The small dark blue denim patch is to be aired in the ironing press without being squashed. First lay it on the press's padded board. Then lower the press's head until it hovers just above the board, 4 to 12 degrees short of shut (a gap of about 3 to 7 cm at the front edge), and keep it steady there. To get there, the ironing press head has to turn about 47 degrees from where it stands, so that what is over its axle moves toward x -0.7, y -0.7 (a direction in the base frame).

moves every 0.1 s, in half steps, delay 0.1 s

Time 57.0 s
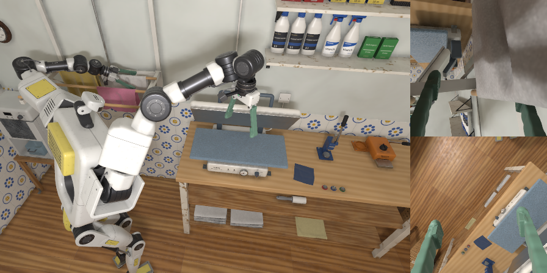C544 R533666435500600500439500579124e457636430 L385733623584550521491475596124e252684571

hold
R508498497499494497500 L500484500
R521492491497486494500 L500460500
R533488484493480487500e515510501 L500434500
R544486480490474484500 L499414497
R548484478489470483500 L495404488503502499500
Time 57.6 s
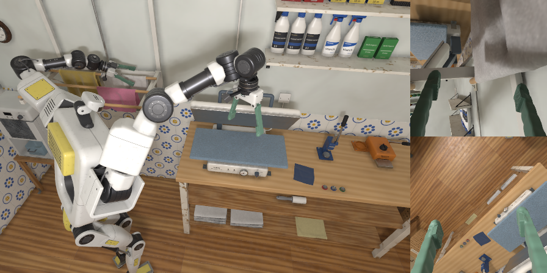C544 R539664433507600497430507571124e459637429 L384723623584550521491475596124e252681569

R551482477488468485500e508498484 L491404475505506498500
R548480478488468485500 L482412457510508498500
R548480478486470484500 L474420437515512497500
R548482478484470483500 L467430424518514496500
R550480479483470484500 L464438418521516495500
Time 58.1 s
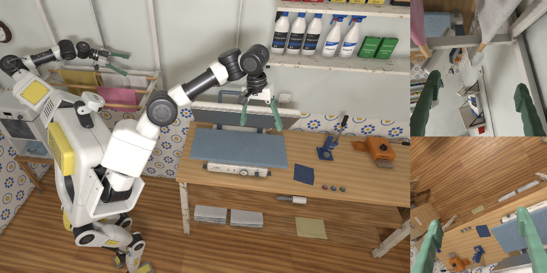C544 R552659426523597489415526545124e463638426 L380698611587546519497466594124e248675559

R550480479483470484500 L464442413521516495500
R550482479483470484500 L466444414521516495500
R548480478482472486500 L466442414521516495500
R550480479480472487500 L464442413521516495500
R550480479478472486500 L464442413521516495500e472554467
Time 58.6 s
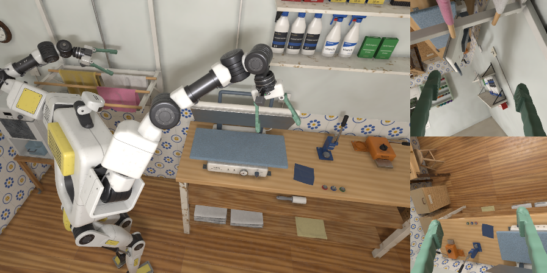C544 R566654420539590482410542514124e465639424 L370682588591538516508447585124e237680539

R550480479478474486500 L466442414521514495500e476562485
R549480480477474488500 L465442416521514495500e482560500
R549480480475474487500 L463440415521514495500e486550497
R550480479475474487500 L464440413522514493500e489536483
R550480479474476489500 L464440413522514493500
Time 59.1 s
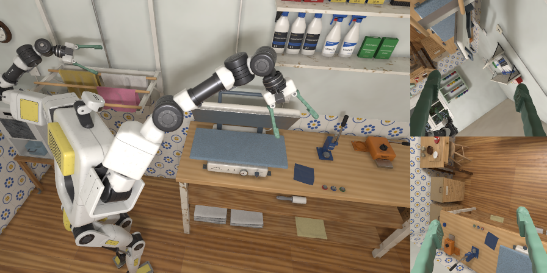C544 R578649415553581476415551484124e468641422 L360668567594532512513432572124e231694533

R551480477473476491500 L465440412522514493500
R550482479473476491500 L466440414522514493500
R549480480472478490500 L465440416522512493500e500516509
R549480480472478490500 L463440415522512493500e503510520
R549478480472480490500 L464440413522514493500
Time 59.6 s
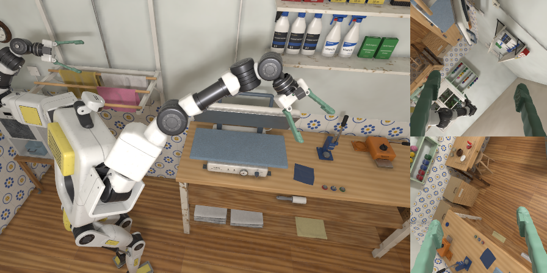C544 R591644409566569470427549453124e472643420 L350651543597524508516418555124e228701529

R550478479469480491500 L464438413523512491500
R544482480472482492500 L468446423520510492500
R536486483479486493500 L474456437514510494500
R523490490485492494500 L483472459509508496500
R509496500 L492488485
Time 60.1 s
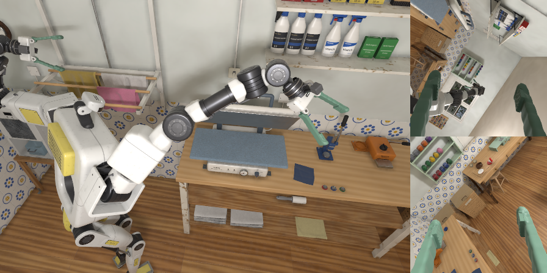C544 R604639403576555466441538428124e477647418 L341636520599516503514408536124e229699527

hold
hold
hold
R502500496
R503500495498500499500
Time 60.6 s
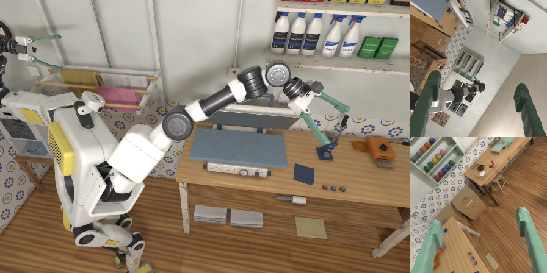C544 R605638403577553465442537428124e477647418 L340635519599516501514407535124e229699528

R505500491496500500500
R506496489491500500500
R509496482487500500500
R511494474485500499500
R514494469481500497500
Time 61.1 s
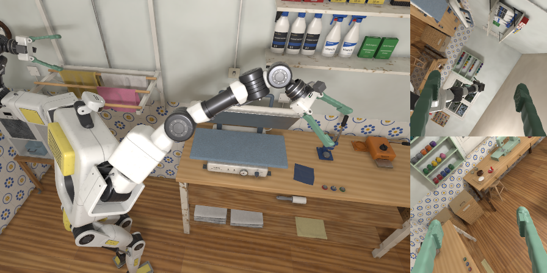C544 R606638399577550461442531425124e479649418 L340635519599516501514407535124e229699528

R516492465477498497500
R517488464473498500500
R519486460469500499500
R520484457464500499500
R519480456462500500500
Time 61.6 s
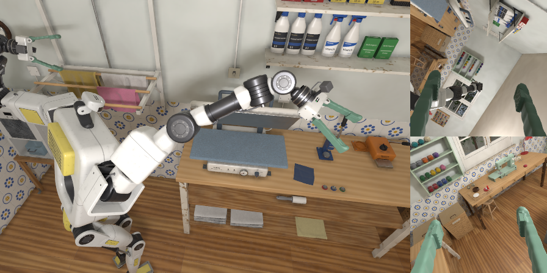C544 R611635389578538451443512419124e481651418 L340635519599516501514407535124e229699528

R517474455459500501500
R515470454454500501500
R515466458450500501500
R515462463446502504500
R513458466444504507500
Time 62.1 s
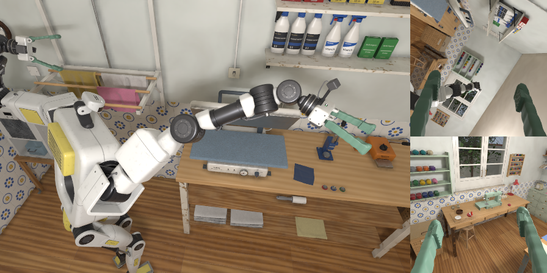C544 R615628378578518440443479420124e485656419 L340635519599516501514407535124e229699528

R513454471442504508500
R511450479436504510500
R509450487434504510500
R510446498433506512500
R510446512430508513500
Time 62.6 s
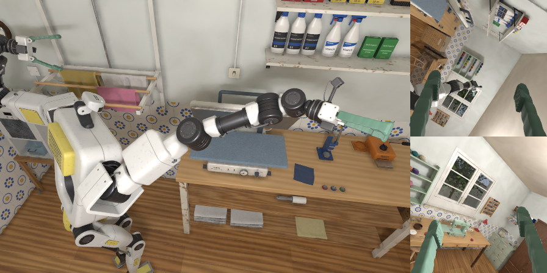C544 R618613371575485436446430453124e490663419 L340635519599516501514407535124e229699528

R511450522427508514500e514524503
R512450533425510515500
R511452544420512515500
R512462558419514516500
R514470568421514517500
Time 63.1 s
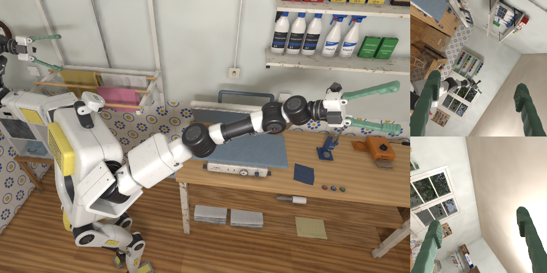C544 R621601378574457448456411510124e494670419 L340635519599516501514407535124e229699528

R518480582419514516500
R521490590417516516500
R522502597417516516500
R523514602417516516500
R523526607417516513500
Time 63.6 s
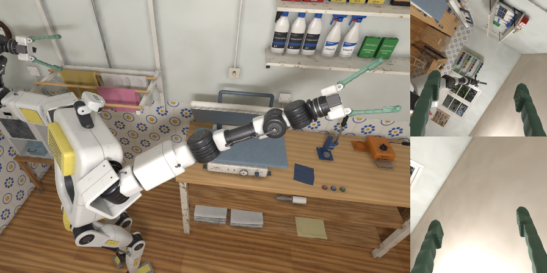C544 R626596401577440478476441577124e498679421 L340635519599516501514407535124e229699528

R525538608417516513500e508528502
R525552608417514513500e509528505
R525564608418512511500e507530504
R523576602420512510500e509532505
R524590601421512508500e509534505
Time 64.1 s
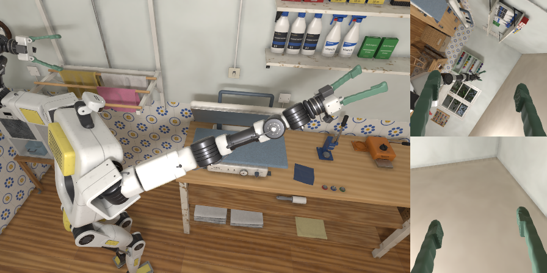C544 R634611434585449516495522597124e501687422 L340635519599516501514407535124e229699528

R521590590422510507500e504528502
R523610586423508509500e506532501
R516604574427506507500e506528501
R515612566428504508500e504528502
R512612558432504505500e507528504
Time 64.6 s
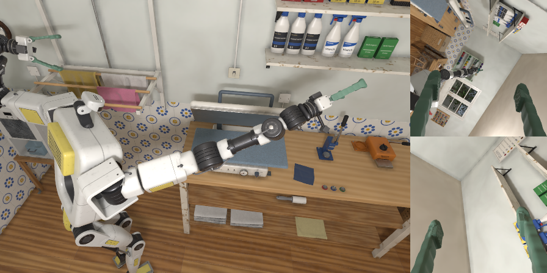C544 R639639457590476536499582558124e503696423 L340635519599516501514407535124e229699528

R512614551434502506500e502526501
R507610542438500506500e504524500
R505608534443500506500e504524502
R502602526445500505500e504524502 L500500500
R501596521450498505500e503520499
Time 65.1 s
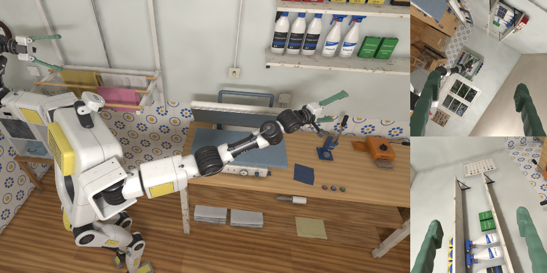C544 R641669470591504541495600501124e504704424 L340635519599516501514407535124e229699528

R499594515453496507500e502518501
R498582512456496506500
R497578510461498505500
R496564503467498503500
R496558503470498505500
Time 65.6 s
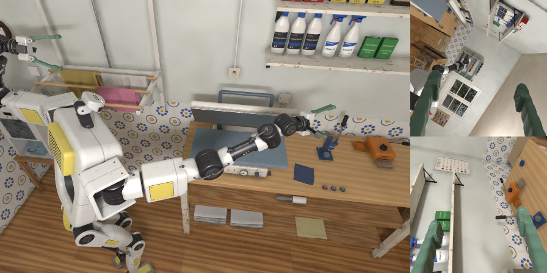C544 R641693473590525537491591460124e504710424 L340635519599516501514407535124e229699528

R497548501475498505500
R496540500480498503500
R496530500485498503500
R498520499490498502500
R501510498
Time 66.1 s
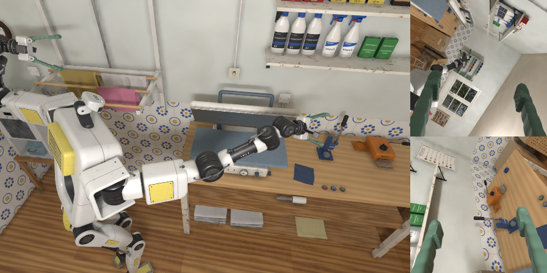C544 R640704473588535532489581442124e505713424 L340635519599516501514407535124e229699528

R500506500499500502500
hold
hold
hold
R500504500 L502502501
R502518501e504520500 L504510502e503510504
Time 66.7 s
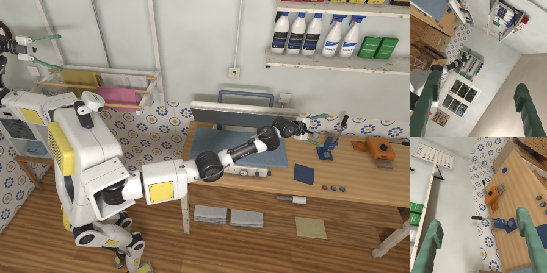C544 R640705473588536532489580441124e505713424 L340635519599516501514407535124e229699528

R504534500497500501500e511538497 L504522505e507520508
R504546502e515556492 L504532505e512532511
R502542501e516564490 L504538502500500500500e512540511
R500546500e515564488 L501546498e511546513
R498542499e513558489 L498546499e510546512
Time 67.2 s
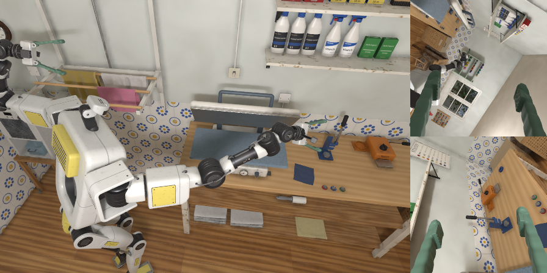C544 R641714474588537531488579440124e507724422 L341641521599516501514408535124e231706530

R498534499e510548494 L498538499e509538509
R500528500e509540496 L500532500e508532506
R500530500e510540494 L500530500e507530504
R500532500e509540496 L500532500e507532504
R500530500e509538496 L499534497e507534504
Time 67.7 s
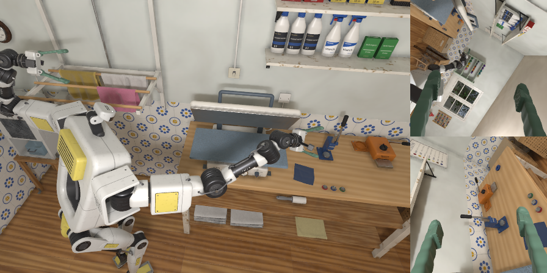C544 R641725474588537531488579440124e510738420 L341652520599516501514407535124e233717533

R500532500e507540495 L498534499e507536504
R500534500e506542497 L498534499e505536503
R500532500e507540495 L498534499e505536503
R500534500e507542495 L498538499e504538505
R498536499e507542495 L500538500e504538505
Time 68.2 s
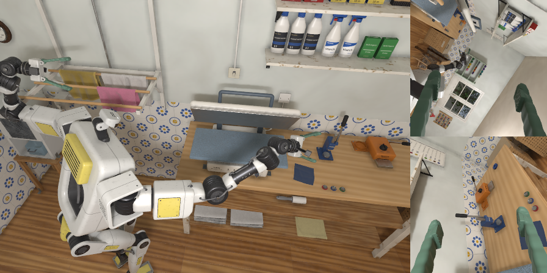C544 R641735474588536531488580441124e512750419 L341663520599516502514408535124e234728534

R500532500e505538494 L500536500e505536503
R500538500e505542494 L498540499e504540505
R500538500e505542494 L498540499e504538505
R500534500e505540494 L500538500e504536505
R501536498e505540494 L500538500e504538505
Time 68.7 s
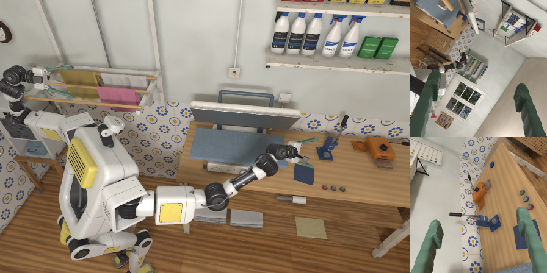C544 R640745474588536531488580441124e514761417 L341674520599516502514408535124e236739536

R500538500e505542494 L500540500e504540505
R500540500e506542492 L499542497e504542505
R500540500e507542490 L499542497e506542505
R500532500503500499500e507538490 L498536499e505538503
R498522499e508532493 L498528499e504532500
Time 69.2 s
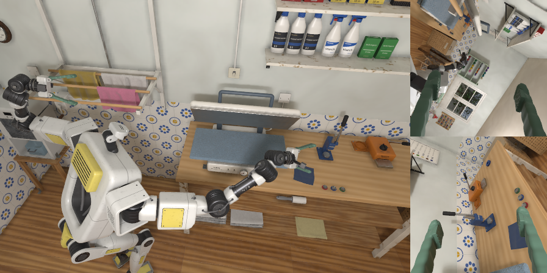C544 R640756473588536531488580441124e515773415 L341685520599516502514407535124e237750537

R498514499e505518494 L498518499e504520500
R498506499e503502495 L498506499501500498500e502508501
R501498498 L498502499e500502500
R500500500 Le501500503
hold
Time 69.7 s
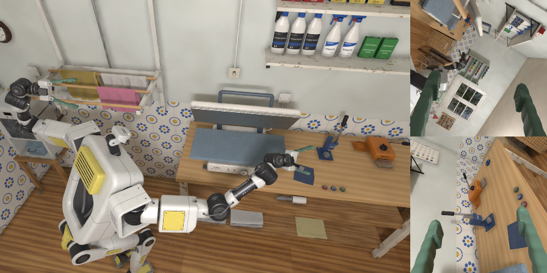C544 R640759473588535532489580442124e517776414 L340689519599515502513407535124e238755537

hold
hold
R500508500 L500504500
R500516500e502512496 L502512501e502510501
R502524501e505520494 L504522502499500502500e504518502
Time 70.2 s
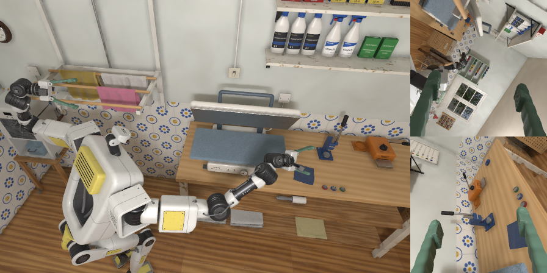C544 R640759473588536532489580441124e517777414 L340689519599515502514407535124e238756538

R502532501e507528495 L504528502e505526503
R502538501e506538497 L502534501e505534503
R500546500e507544495 L500544500e505542507
R500554500e506548492 L501552503e507548513
R502546501e507544495 L502542501e507542508
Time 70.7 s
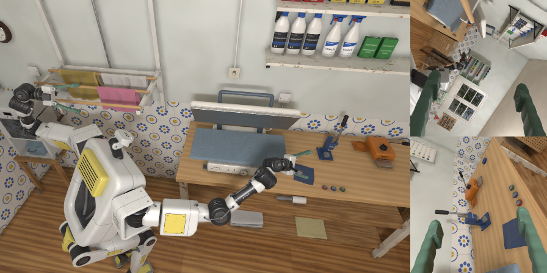C544 R640768474588536532489580441124e518786412 L341697520599516502514407535124e239764539

R502540501e507542499 L502538501e507538504
R500536500499500502500e507540499 L502536501e506536501
R500538500e509542500 L500538500e508538502
R502542501e508548497 L499542502e510542503
R502542501e508550497 L502542501e508542502
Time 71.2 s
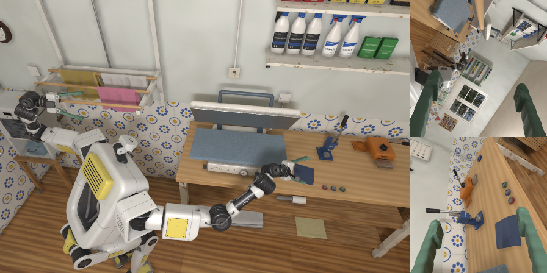C544 R640781474588537532488580441124e520798411 L341709520599516502514407535124e241776541

R500538500e508546497 L503538499e509538500
R500540500e509548496 L500540500e508540502
R500540500e510548498 L500540500e508542502
R501542503e510550498 L502540501e508542502
R502542501e510548498 L500540500e509542500
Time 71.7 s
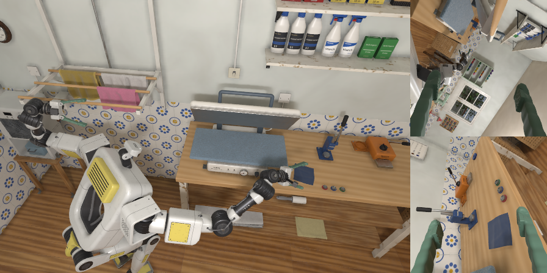C544 R641793474588537532488580441124e523812411 L341721520599516502514407535124e244788542

R501538498e510548498 L500540500e509540500
R501536498e509546500 L500538500e509538500
R500536500e509544500 L500536500e509538500
R500536500e510544498 L500536500e509538500
R500538500e510546498 L500540500e509542500
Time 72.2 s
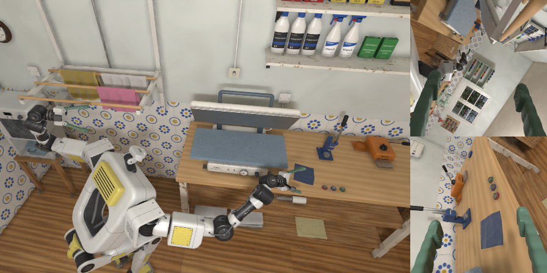C544 R641804474588537532488580441124e525825411 L341732520599516502514407535124e246799542

R500538500e511546501 L500540500e510542498
R499540502e511550501 L500542500e509544500
R500540500e509548500 L498540499e509544500
R500536500e508544497 L498538499e509540500
R499534497e508542497 L498540499e509540500
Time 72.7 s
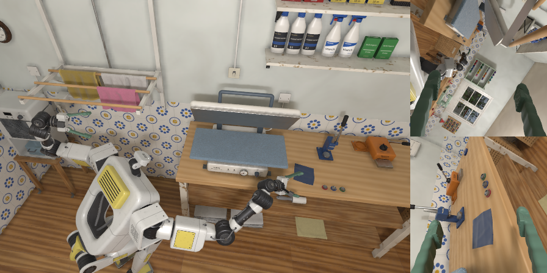C544 R641813474588537532488580441124e528838411 L341742520599516502514407535124e249812542

R499536497500500500500e508544497 L498540499e507542499
R500536500e508542497 L498538499e507540499
R500536500e506540497 L496538498e506542501
R500532500e506536497 L497536496e506538501
R498530499e505536496 L499536497e506536501
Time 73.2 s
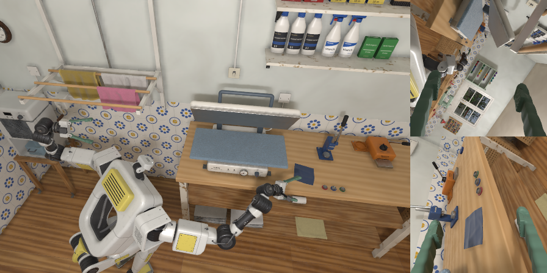C544 R640824473588536532488580441124e530849410 L340754520599516502514407535124e251824542

R498528499501500498500e505532496 L498532499e505534498
R500524500e504524493 L498524499e503528499
R500516500 L498516499
R498508499 L500508500
L500504500
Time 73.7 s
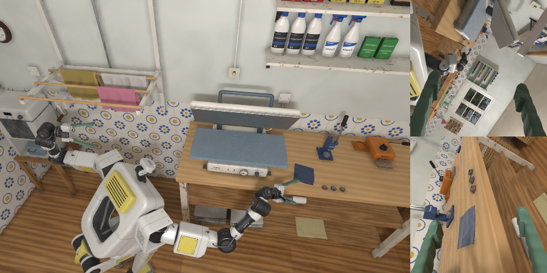C544 R640831473588535532489580442124e531856409 L340761519599516501514407535124e252831542

hold
hold
hold
R503500508492494498460
R505500516482490495460
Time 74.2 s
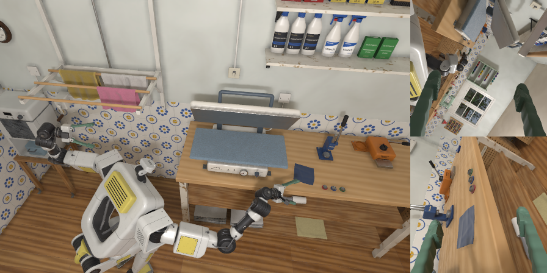C544 R640831473588535532489580442124e531857409 L340761519599516502514407535124e252832543

R509498523477486492460
R510498528473482491460
R509498530470480489460
R509498530470480489460
R509498530470480489461
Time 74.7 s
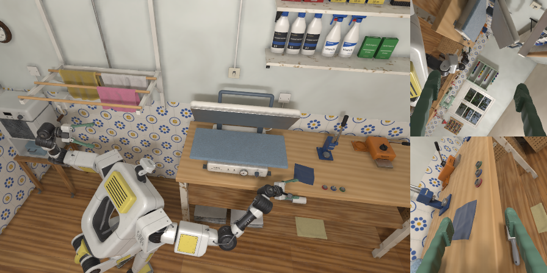C544 R642831480586537536504565424081e532851410 L340761519599516502514407535124e252832543

R508498527471482487500
R508498527472482488500
R510498528472480488500
R509496530471480487500
R511498531472480485500
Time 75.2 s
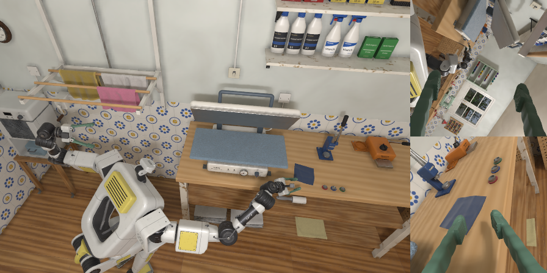C544 R645830488583538541526540412042e533843414 L340761519599516502514407535124e252832543

R512500533473480486500
R514504534473482486500
R515506540472482485500
R519512546473482486500
R523520546482486491500
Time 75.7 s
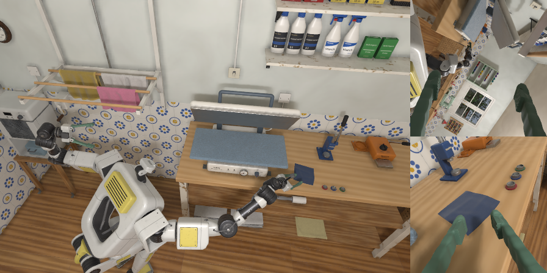C544 R649831497580539546546510412042e532835422 L340761519599516502514407535124e252832543

R526528545491494495500
R525532542495498497500e485488571
R522536536e486492565
R517544524500500500500e486488549 L500500500501500498500
R511532513
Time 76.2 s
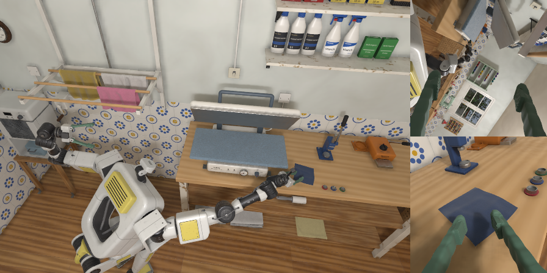C544 R655839509578540548552499415042e529828439 L340761520599516502514407535124e252832542

R504520505
R502508501
hold
hold
R503506499500500500490
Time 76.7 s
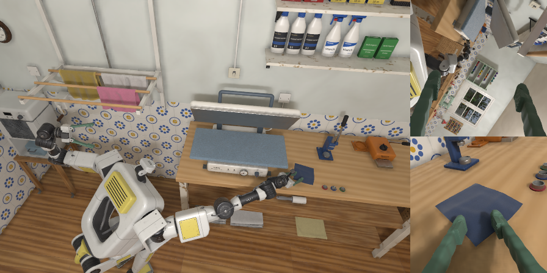C544 R656843511578539548552500415042e528828443 L340761519599515502513407535124e252832543

R501506498500500500490
R501508498499500502490
R501508498499500502490
R499506502500502500490
R503506499500502500490
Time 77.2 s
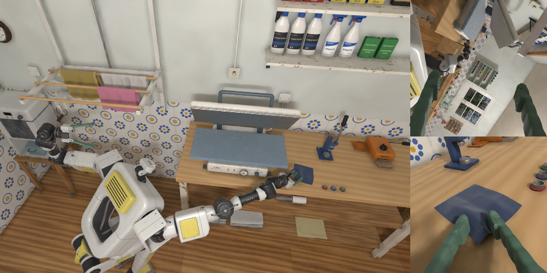C544 R656843511578539548552500415032e528827443 L340761519599515502513407535124e252832543

R501506498499500502490
hold
R500506500500500500490
R500506500500500500490
R500506500499500502490
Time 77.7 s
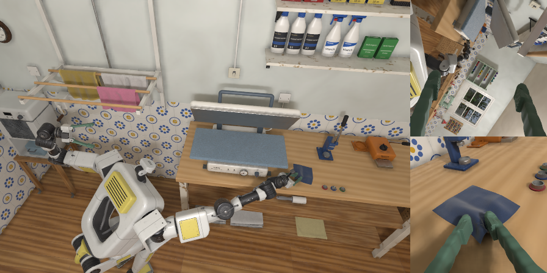C544 R657843511579539548552500415021e528829442 L340761519599515502513407535124e252832543

R500506500499500502491
R500506500500500500494
hold
R501504498499500502495
hold
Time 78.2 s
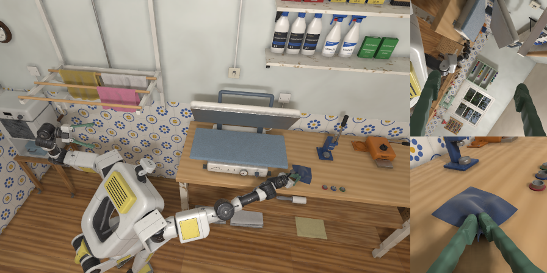C544 R657843511579539548552500415003e528829442 L340761519599515502513407535124e252832543

hold
hold
R500504500500500500500
R497494492501500498500
R489488483
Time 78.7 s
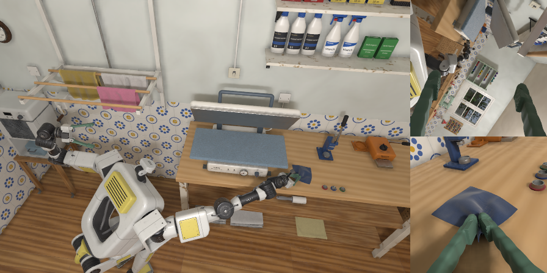C544 R657843511578539548552500415002e528828443 L340761519599515502513407535124e252832543

R480484478
R470472471501500498500e515528429
R464462461502500496500
R461460455504498497500
R463458454504498497500
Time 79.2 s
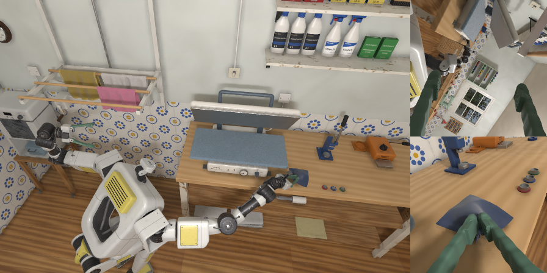C544 R649836502580536548552499414002e532838425 L340761519599515502514407535124e252832543

R467462460502498496500
R473470470502500496500
R486484484
hold
hold
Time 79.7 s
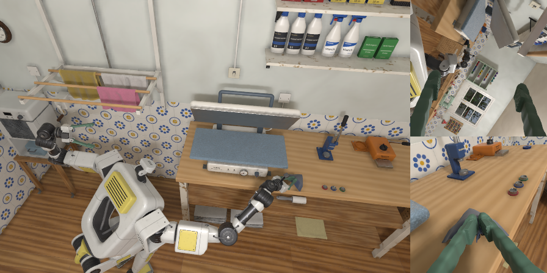C544 R642829494581534549552499415002e533841411 L340761519599515502514407535124e252832543

hold
hold
R500500500
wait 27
R498496499 L500498500
R498488499e498488499 L500490500e499490493
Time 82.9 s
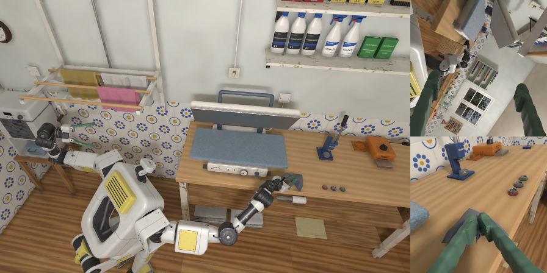C544 R642829494581534549552499415002e533841411 L340761519599515502514407535124e252832543

R501478498e497474501 L498478499e497480489
R501466498e495464502 L498468499e495470488
R497456501e494456503 L498458499e495460488
R497446501e493448505 L496450498e494452486
R498442499e492444507 L497448496e494450486
